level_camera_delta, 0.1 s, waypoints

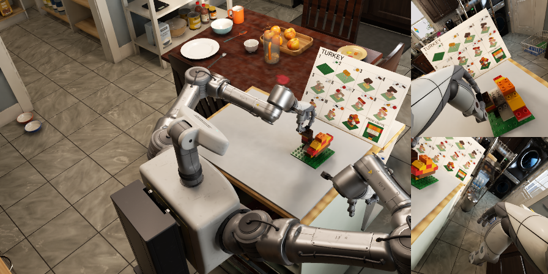R 373 1135 866, 0 100 0, 80 0 60, 74, tips 11 6 134, 25 96 135, 7 96 135, -11 43 71. L 275 1156 1279, 9 99 -10, -73 0 -68, 13, tips 16 -31 123, 18 -72 124, 7 -48 68, -11 -46 60. Base. Camera 1291, -8 67 74, 99 11 0

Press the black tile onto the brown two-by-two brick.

R500500500500500500501t500500500i500500500m500499500r500501499 L501501501500499501487t501493498i501508497m500500501r500500500 B500499500
